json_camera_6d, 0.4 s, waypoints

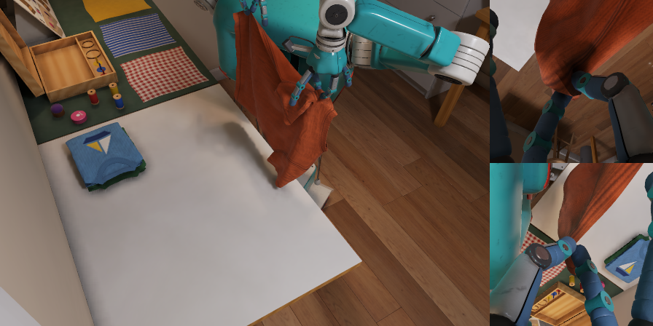R 15 -400 1079, -2 65 76, -89 33 -31, 0, tips 0 -4 124, 75 0 122, 0 8 128, -83 0 119. L 176 -163 964, 0 65 76, -45 -68 58, 2, tips 0 8 123, 75 0 122, 0 -7 123, -76 0 122. Base. Camera 982, 0 -65 -76
{"right": {"position": [0.015, -0.400, 1.079], "rotation": [0.452, 0.681, -0.576, -0.892, 0.333, -0.307], "gripper": 0.000, "thumb": [0.000, -0.004, 0.124], "index": [0.075, 0.000, 0.122], "middle": [0.000, 0.008, 0.128], "ring": [-0.083, 0.000, 0.119]}, "left": {"position": [0.176, -0.163, 0.964], "rotation": [-0.894, 0.337, -0.294, -0.447, -0.679, 0.582], "gripper": 0.002, "thumb": [0.000, 0.008, 0.123], "index": [0.075, 0.000, 0.122], "middle": [0.000, -0.007, 0.123], "ring": [-0.076, 0.000, 0.122]}, "base": [0.000, 0.000, 0.000]}

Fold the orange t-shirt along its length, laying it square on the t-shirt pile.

{"right": {"position": [0.044, -0.400, 1.097], "rotation": [0.415, 0.695, -0.587, -0.910, 0.304, -0.283], "gripper": 0.000, "thumb": [0.000, 0.007, 0.119], "index": [0.076, 0.000, 0.122], "middle": [0.000, -0.012, 0.117], "ring": [-0.085, 0.000, 0.118]}, "left": {"position": [0.217, -0.170, 0.983], "rotation": [-0.912, 0.310, -0.269, -0.410, -0.692, 0.594], "gripper": 0.000, "thumb": [0.000, 0.001, 0.119], "index": [0.076, 0.000, 0.122], "middle": [0.000, 0.003, 0.116], "ring": [-0.075, 0.000, 0.122]}, "base": [0.000, 0.000, 0.000]}
